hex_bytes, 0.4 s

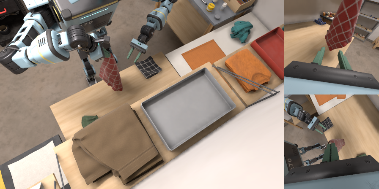R -87 797 504, 47 86 21, 31 6 -95, 2. L 44 1056 644, -45 34 -83, -88 -1 48, 43. Base. Camera 1988, 10 93 35, 99 -10 0

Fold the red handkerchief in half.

8068078006F07AEB4EFE78008008008008008009C3800800800
